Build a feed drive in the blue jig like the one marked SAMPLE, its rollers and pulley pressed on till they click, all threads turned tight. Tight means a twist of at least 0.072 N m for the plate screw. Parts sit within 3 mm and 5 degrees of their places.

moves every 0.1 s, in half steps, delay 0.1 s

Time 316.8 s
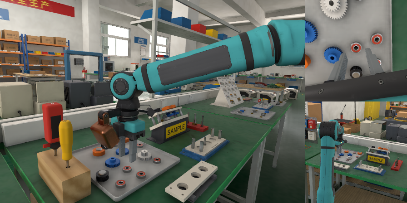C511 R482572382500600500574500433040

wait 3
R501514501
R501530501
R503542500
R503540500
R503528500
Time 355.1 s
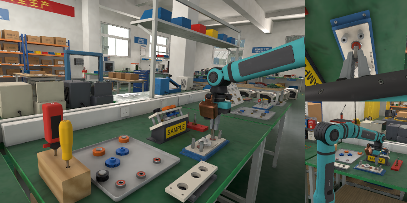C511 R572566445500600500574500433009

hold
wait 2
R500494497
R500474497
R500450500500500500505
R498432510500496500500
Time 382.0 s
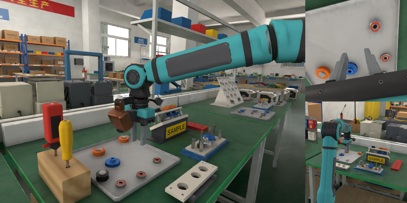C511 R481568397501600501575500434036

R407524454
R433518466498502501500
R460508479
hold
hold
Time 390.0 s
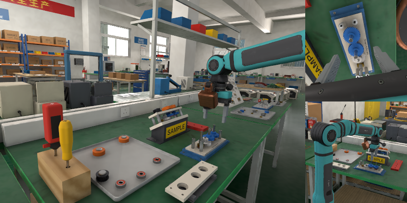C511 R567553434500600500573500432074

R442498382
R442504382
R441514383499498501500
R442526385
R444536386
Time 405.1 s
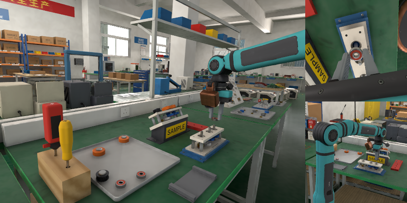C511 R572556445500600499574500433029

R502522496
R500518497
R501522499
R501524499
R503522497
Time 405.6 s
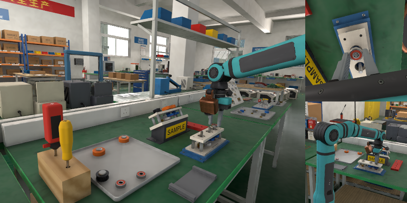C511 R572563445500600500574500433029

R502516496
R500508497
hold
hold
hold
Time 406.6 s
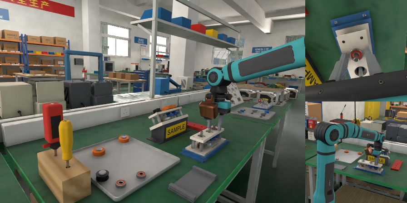C511 R572566445500600500574500433037

R503474497
R500450497500500500507
R491434490
R478434479
R454454458
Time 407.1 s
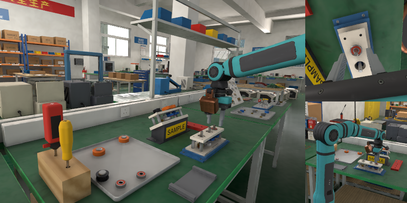C511 R571556443500600500574500433044

R432476437
R413492422500498500500
R408496416
R406500413
R406502412499498501500
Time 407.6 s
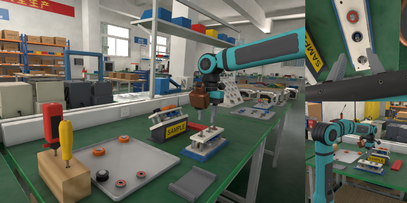C511 R554553429501600500575500434044

R405510414
R405516413499496501500
R405524416
R405524415
R407526416500498503500
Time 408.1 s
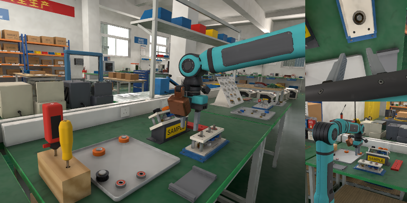C511 R530557407501600500576499435044

R406526414
R408526416
R406526417498498501500
R406526417
R407528416498496501500
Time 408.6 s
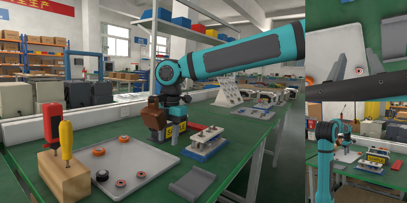C511 R510563390501600500577500436044

R406526414
R407526416
R408526418
R413524424500498503500
R430520438
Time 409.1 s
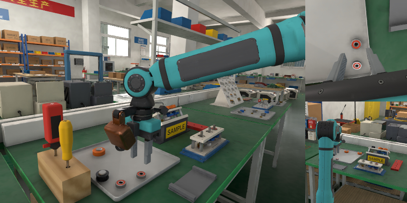C511 R486570369501600500578500437044

R452514456498498501500
R477506477
hold
hold
hold
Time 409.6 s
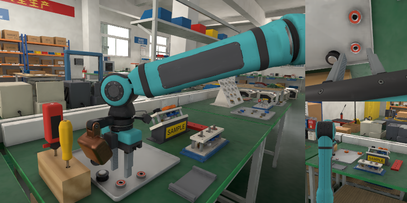C511 R480572363500600500579500438044

hold
hold
R502498503
hold
R502496503
hold
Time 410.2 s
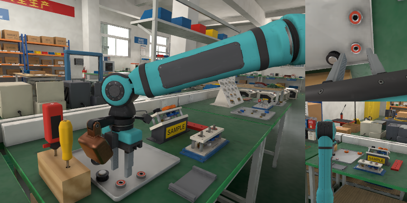C511 R480572364500600500579500438044

hold
hold
R502514499
R500530500
R500540500
R501538502
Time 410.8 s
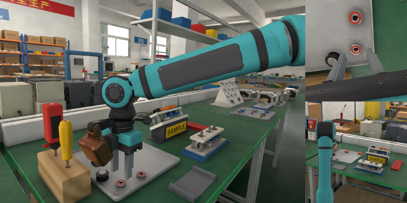C511 R480576364500600500579500438044

R503528500
R503516500
hold
R503500500
R502498499500500500460
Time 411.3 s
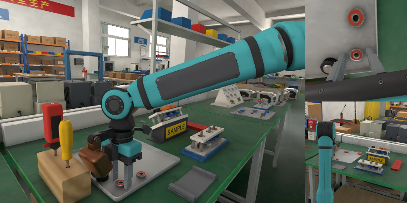C511 R480581364500600500579500438044

R502498499500500500460
R502498499500500500466
hold
R501494502
R504476502
R507454505
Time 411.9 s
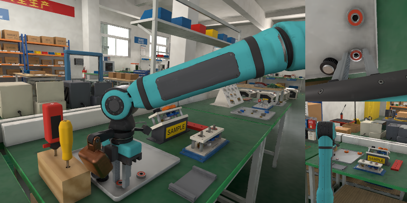C511 R480580364500600500579500438029

R521442517
R539444533
R564454552500502500500
R582462568
R591468576
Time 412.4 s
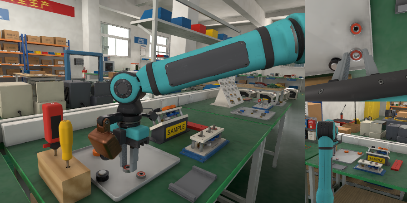C511 R490569372500600500578500438029

R594468579502502499500
R594470579
R594468578502504499500
R591470578
R592470577
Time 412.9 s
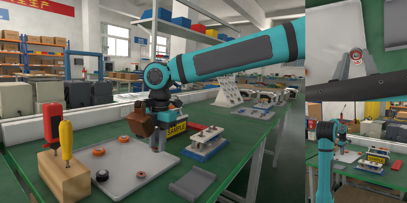C511 R511562391500600500577500436029

R594470578502502499500
R594470578
R594470578
R591470577500502500500
R593470579
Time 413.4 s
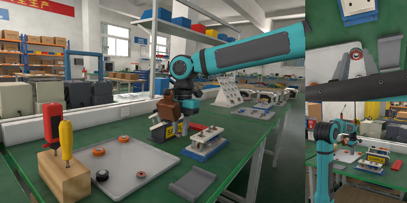C511 R531556407500600500576500435029

R593472578502504499500
R595480580
R594488578
R593494578502502499500
R588496572
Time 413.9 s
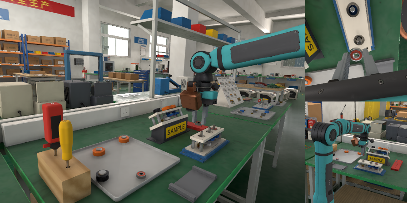C511 R552552425500600499575500434029

R570496558501502499500
R549496540
R526496520
hold
hold
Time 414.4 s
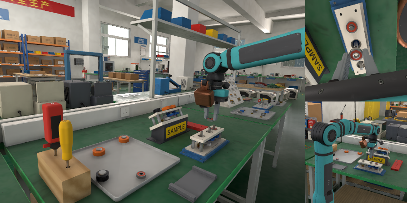C511 R564552436500600500574500433029

hold
hold
hold
R500498497
R499498496
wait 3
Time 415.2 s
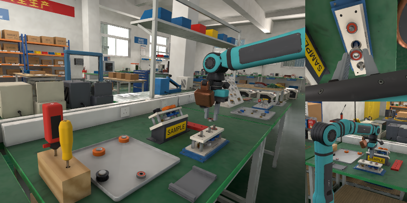C511 R564552436500600500574500433029

R503518497
R503536497
R503542497
R501532499
R501524499
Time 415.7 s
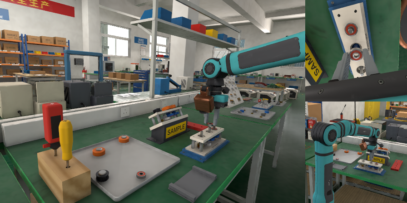C511 R564559436500600500574500433029

R500520497
R500522497
R500524497
R501522499
R501516499
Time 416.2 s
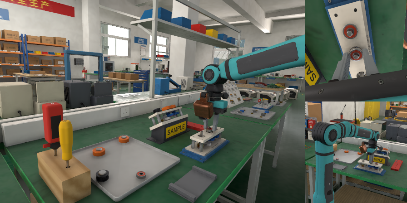C511 R564565436500600500574500433029

R501508499
hold
hold
R500498497500500500510
R500498497500500500508
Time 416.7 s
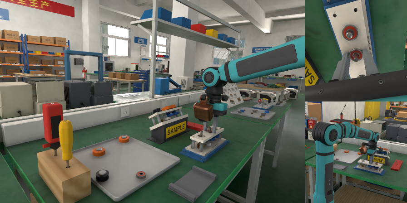C511 R564566436500600500574500433038

hold
hold
R503494497
R503476497
R500454497500502500507
R493436493500504500500
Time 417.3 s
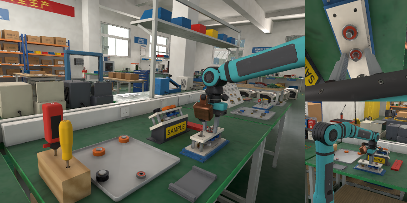C511 R564562436500600500574500433038

R482434484500508500500
R460452463500516500500
R438474443500526500500
R418492427500534500500
R411500419500538500500
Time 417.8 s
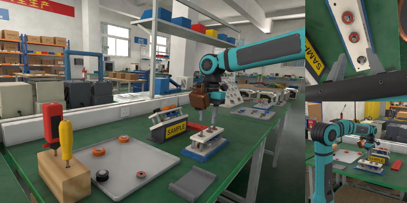C511 R554553427500600500563500422044

R410512417500540500500
R410520419500540503500
R410528421501538503500
R411530421499538502500
R411532420499538502500
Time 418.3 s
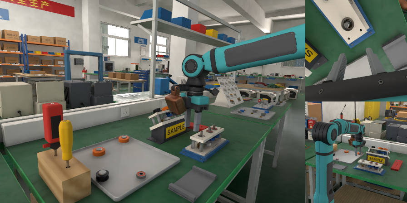C511 R535557410500600501539500408044

R410532421499538502500
R412530420499538502500
R411532420500538502500
R411530421500538502500
R411532421500538502500
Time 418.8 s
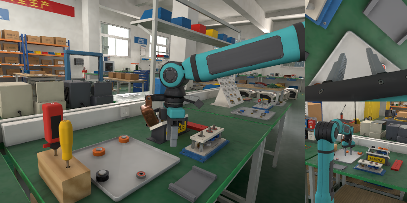C511 R512565390500600501506501400044

R412530423498538502500
R420528428498536500500
R436522444498528500500
R457516461500520502500
R478506479
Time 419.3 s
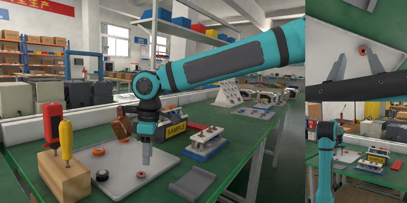C511 R496571377501600500482500402044

hold
hold
hold
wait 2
R502498502
hold
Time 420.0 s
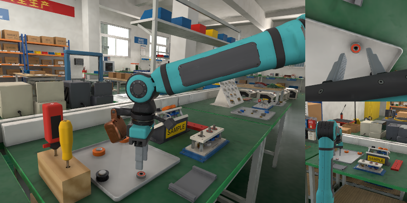C511 R494572375500600500479500402044

hold
hold
R502514502
R502530502
R502542502
R500538500
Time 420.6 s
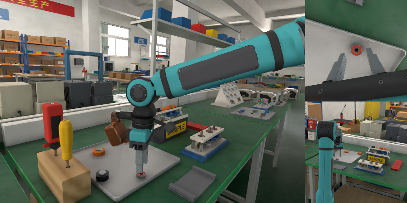C511 R494578375500600500479500402044

R502528500
R502516500
hold
hold
R502498500500500500460
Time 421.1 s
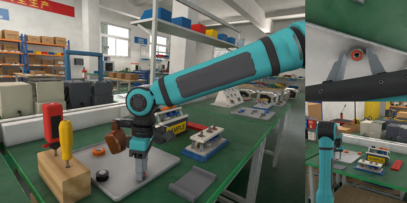C511 R494581375500600500479500402044

R502498500500500500460
R500498500500500500460
hold
R502494500
R502476500
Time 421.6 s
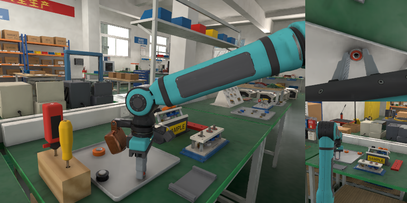C511 R494581375500600500479500402029

R504454501
R517436511500492500500
R534434524500484500500
R555440542500472500500
R570450555500464500500
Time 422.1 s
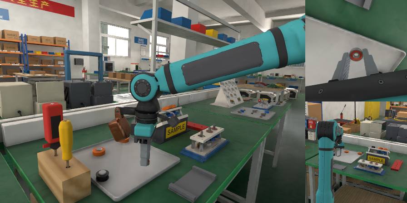C511 R501568381500600500491500400029

R580458563500460500500
R582462564500460500500
R581464563500460498500
R581466564500458498500
R582468564500458498500
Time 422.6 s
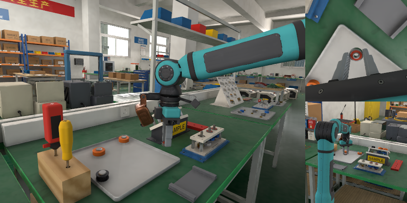C511 R517560394500600499521500402029

R582470565502458500500
R582470563502460501500
R581472564503460499500
R581474564501458498500
R582478563501458498500
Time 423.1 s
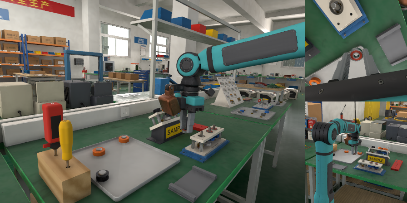C511 R536554409499600500552500415029

R579484562501460498500
R574488558501464498500
R559494545501470498500
R541496529501480499500
R523498514501490499500
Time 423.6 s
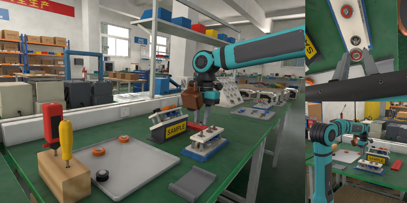C511 R551552421500600500573500432029

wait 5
R500498497
hold
hold
hold
R501518499
R501536499
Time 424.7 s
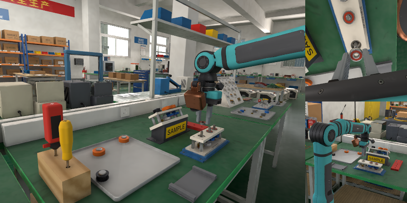C511 R552552422500600500574500433029

R501542499
R501534499
R501524499
R501518499
R500520497
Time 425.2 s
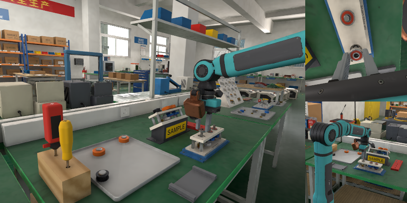C511 R552561422500600500574500433029

R502522496
R500522497
R501516499
R501508499
hold
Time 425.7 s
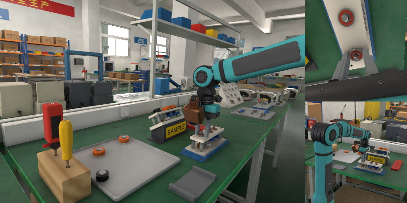C511 R552566422500600500574500433029

hold
hold
R500498497500500500510
R500498497500500500508
hold
hold
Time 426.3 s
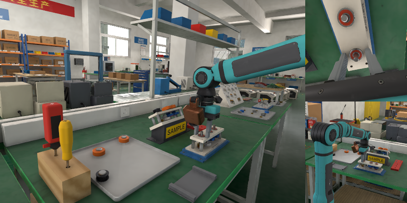C511 R552566422500600500574500433037

R501484499
R501462499
R504440504500500500486
R506432516
R512444543500504500500
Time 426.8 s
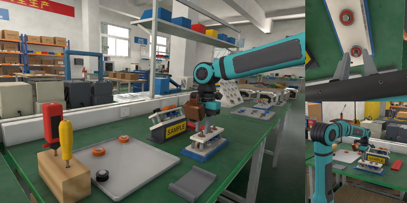C511 R552557423500600500574500433023

R519464577500508500500
R523484604500510500500
R522492619500512500500
R519496625500512500500
R516496627501512499500
